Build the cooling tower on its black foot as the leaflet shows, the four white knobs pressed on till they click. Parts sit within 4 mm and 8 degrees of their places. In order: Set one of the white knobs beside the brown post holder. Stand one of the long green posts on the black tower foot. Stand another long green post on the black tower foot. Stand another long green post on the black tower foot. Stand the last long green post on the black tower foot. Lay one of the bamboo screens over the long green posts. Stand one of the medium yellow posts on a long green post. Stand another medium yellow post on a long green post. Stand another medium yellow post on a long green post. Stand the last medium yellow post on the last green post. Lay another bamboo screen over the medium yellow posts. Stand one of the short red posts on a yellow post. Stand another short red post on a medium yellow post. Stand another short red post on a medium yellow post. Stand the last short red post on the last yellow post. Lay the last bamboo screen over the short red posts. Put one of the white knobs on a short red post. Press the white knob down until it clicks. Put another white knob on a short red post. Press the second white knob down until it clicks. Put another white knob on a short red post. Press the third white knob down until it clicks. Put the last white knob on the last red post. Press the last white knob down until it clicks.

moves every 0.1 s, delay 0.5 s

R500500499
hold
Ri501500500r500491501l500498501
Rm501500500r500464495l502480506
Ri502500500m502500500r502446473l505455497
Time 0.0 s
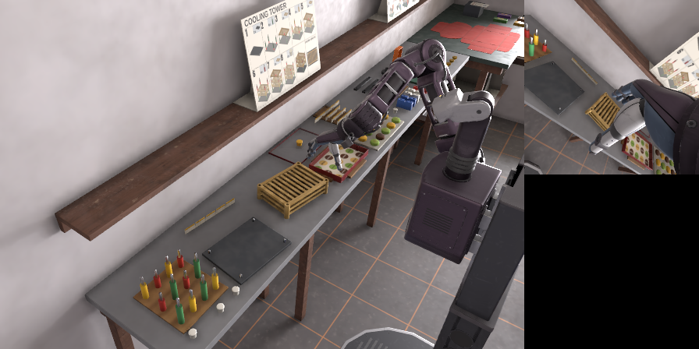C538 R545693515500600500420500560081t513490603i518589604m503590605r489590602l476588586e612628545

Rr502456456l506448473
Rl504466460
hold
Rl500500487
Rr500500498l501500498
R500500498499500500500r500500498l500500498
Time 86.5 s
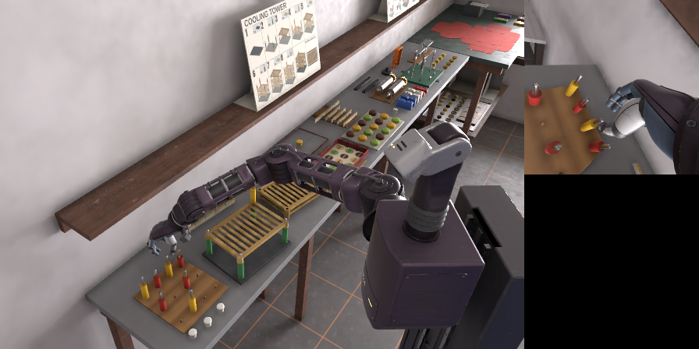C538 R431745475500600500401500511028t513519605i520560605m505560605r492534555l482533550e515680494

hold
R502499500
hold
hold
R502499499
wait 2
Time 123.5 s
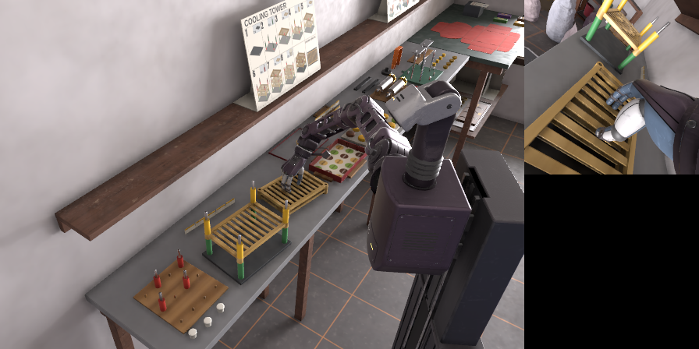C538 R530761571500600499426499433040t513512604i520565605m505565605r492534555l482533550e579675552

Rt500512498r500501499
Rt501513498m500493499r500501499l500501499
Rt501514497i500494499m500492498r500501499
hold
Rt501516497i499493499m500491498r500500499l500500499
Rt501518496i499492499
R500500499
R500499499t501520495i499491498m500490497r500500499l500500499
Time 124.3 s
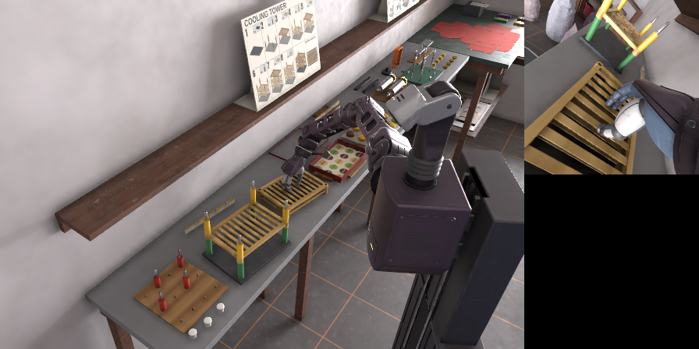C538 R530761571499600499426499433036t513516604i520563605m505565605r492535551l482534546e579675552

Rt501521495i499490498m500489497r500501498
R500498498t501522494m500488497
R500497498t502524494i499489498l500501499
Rt503525493m499487496
R500493499
R500487499t503527492i499488497m499486496r499500499l500500499
R499475498500499500500
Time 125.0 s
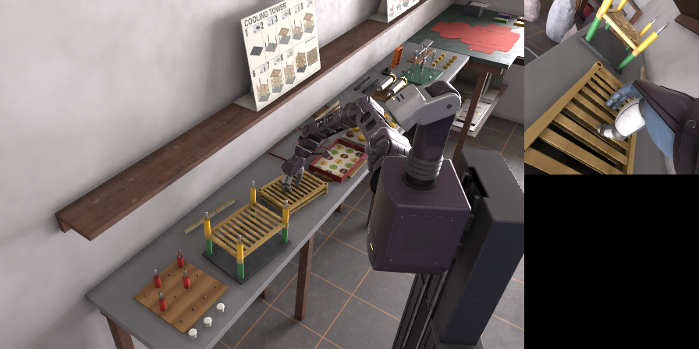C538 R530761571500600499426499433036t512516604i520563605m505565605r492535549l482534545e579675552

R499463497
R496452494500498500500
R493447490500498500500
R488447484500497500500
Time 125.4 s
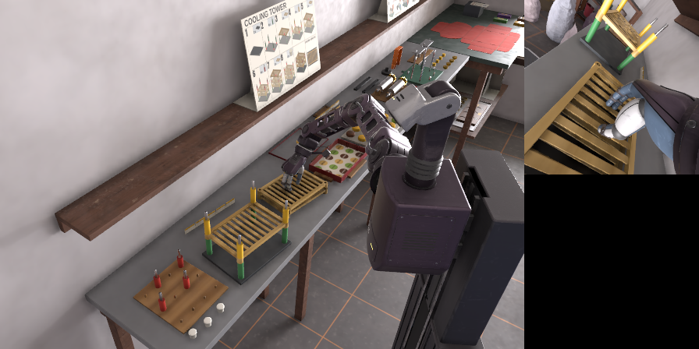C538 R530760571500600499426499433035t512516605i519562605m505565605r492536548l482535544e580674552

R483449479500497500500
R479454474
R476458470500498500500
R472464466500498500500
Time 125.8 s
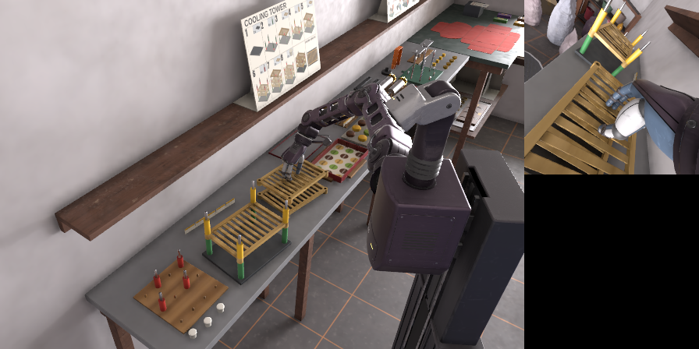C538 R529746570500600500427499431035t511516605i520562605m506565605r491536547l481535543e584665552

R469470463500497500500
R465480460
R463489459
R462496458
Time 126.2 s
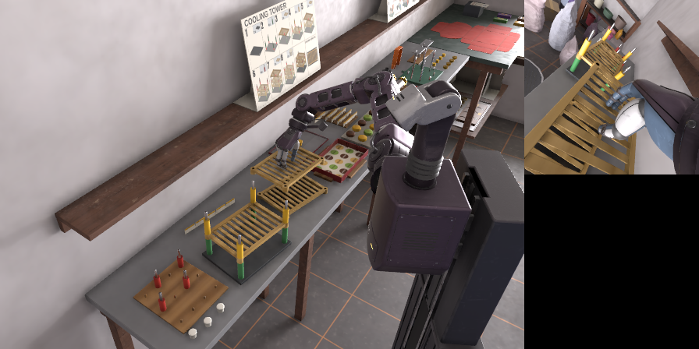C538 R523729563500600500429500429035t511516605i520562605m506565605r491536547l481535543e588655551

R462499456
R464498455
R467495453
R470489452
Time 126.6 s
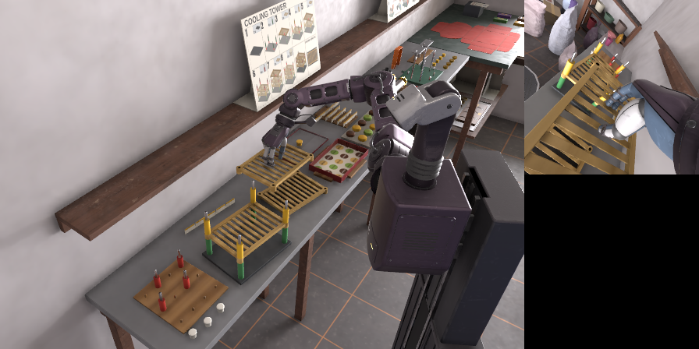C538 R512717550500600501432500427035t511516605i520562605m506565605r491536547l481535543e587655551

R473486451
R476488454
R480493459
R486501470
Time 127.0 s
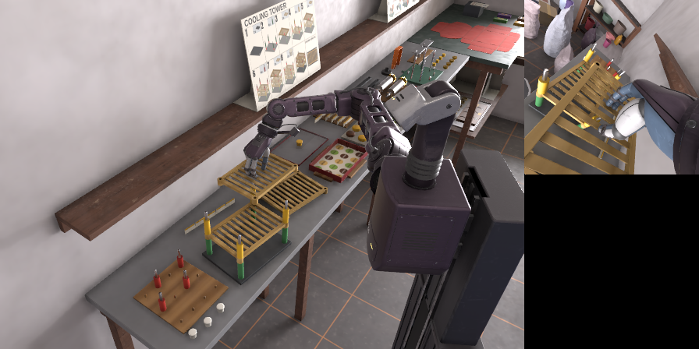C538 R498717534500600500432500427035t511516605i520562605m506565605r491536547l481535543e578668552

R493508482
R498510493
R501508498
hold
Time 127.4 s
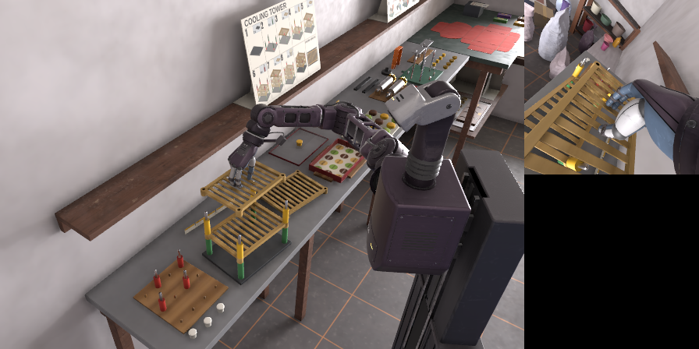C538 R486712515500600500431500427035t511516605i520562605m506565605r491536547l481535543e565679549

R500501499
hold
hold
hold
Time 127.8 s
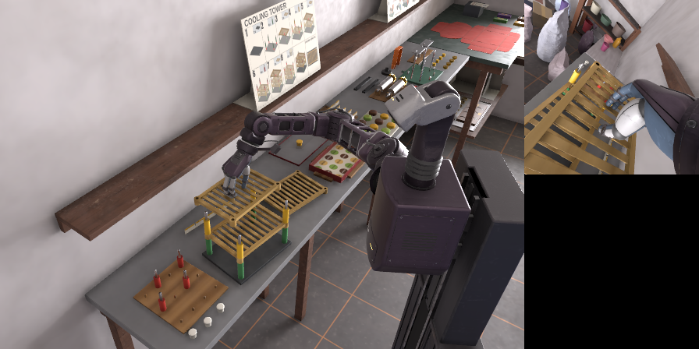C538 R483715509500600500431500427035t511516605i520562605m506565605r491536547l481535543e559684547

R507500492500501500500
R513501486500503501500
R517502482499504501500
R516503484499504501500
R511504489
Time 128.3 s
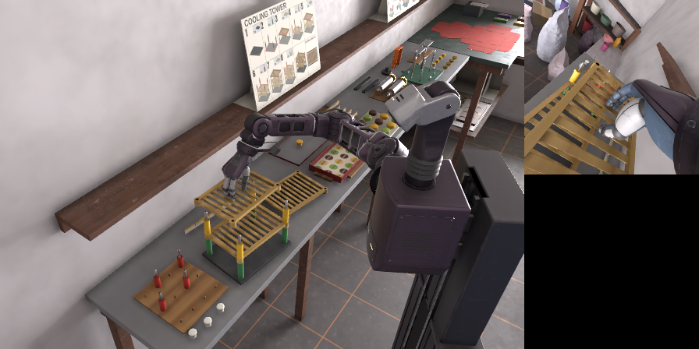C538 R483716509500600500431500427035t511516605i520562605m506565605r491536547l481535543e559684547

R505505494
R501506498
R500506499
R500506499
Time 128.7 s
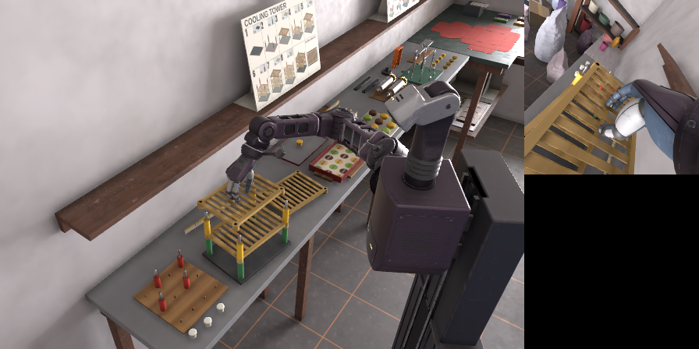C538 R487716505499600500429499429035t511516605i520562605m506565605r491536547l481535543e562683548

R500506499
R500508499
R500510499
R501513498
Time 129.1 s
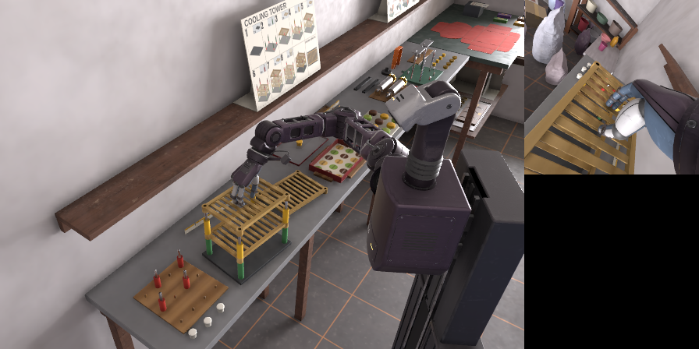C538 R490718502499600499428499431035t511516605i520562605m506565605r491536547l481535543e564683549

R501514498
R501512499
R500508499
R500504499
